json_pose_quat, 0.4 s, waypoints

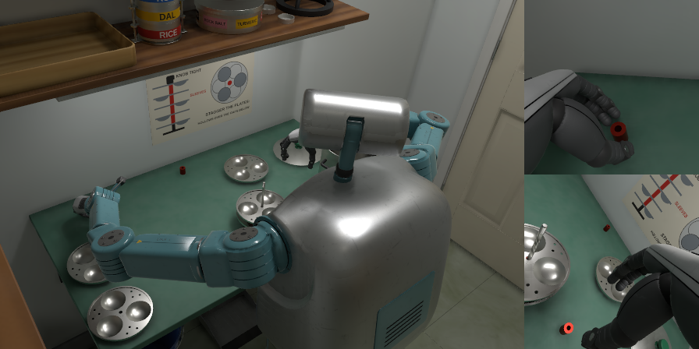R 446 -219 182, 0 0 -100, 91 42 0, 70, tips 15 4 124, 21 89 125, 4 89 125. L 722 333 27, 30 -36 -88, -77 -64 1, 34, tips 15 -22 124, 21 -71 126, 4 -71 126. Base. Camera -386 618 1042, 60 -50 -62, -60 -79 6
{"right": {"position": [0.446, -0.219, 0.182], "rotation": [0.000, 0.540, 0.841, 0.000], "gripper": 0.070, "thumb": [0.015, 0.004, 0.124], "index": [0.021, 0.089, 0.125], "middle": [0.004, 0.089, 0.125]}, "left": {"position": [0.722, 0.333, 0.027], "rotation": [0.105, 0.878, -0.412, 0.217], "gripper": 0.034, "thumb": [0.015, -0.022, 0.124], "index": [0.021, -0.071, 0.126], "middle": [0.004, -0.071, 0.126]}, "base": [0.000, 0.000, 0.000]}

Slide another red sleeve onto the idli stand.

{"right": {"position": [0.445, -0.219, 0.182], "thumb": [0.015, 0.005, 0.124], "index": [0.021, 0.090, 0.125], "middle": [0.004, 0.090, 0.125]}, "left": {"position": [0.725, 0.331, 0.022], "rotation": [0.100, 0.879, -0.414, 0.215], "gripper": 0.033, "thumb": [0.015, -0.025, 0.124], "index": [0.021, -0.069, 0.126], "middle": [0.004, -0.068, 0.126]}, "base": [-0.001, 0.000, 0.000]}
